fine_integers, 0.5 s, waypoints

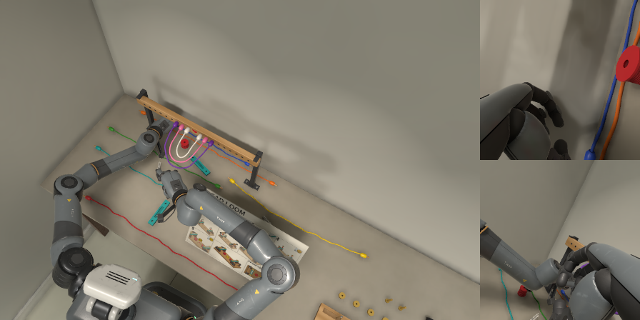R 469 149 251, 14 48 -87, 66 61 44, 6, tips 17 31 108, 25 63 109, 6 44 75, -13 41 67. L 806 345 66, 57 42 -71, -80 45 -39, 7, tips 18 -30 107, 25 -63 108, 6 -44 75, -13 -40 67. Base. Camera 93 -249 1465, 43 14 -89, 43 -90 7
46863,14946,25057,-11068,-27704,-7939,622,1726,3050,10754,2540,6281,10865,560,4364,7465,-1315,4074,6684,80594,34458,6565,-13388,19378,229,705,1775,-2975,10733,2542,-6290,10843,560,-4370,7458,-1309,-4003,6661,0,0,0

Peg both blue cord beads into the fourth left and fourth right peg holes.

46687,14973,24876,-11284,-27333,-7971,647,1720,3059,10753,2511,6269,10856,560,4356,7389,-1323,4073,6695,82773,36493,4068,-14337,19259,2256,671,1779,-2958,10738,2533,-6242,10868,560,-4372,7469,-1326,-4002,6671,2,0,4
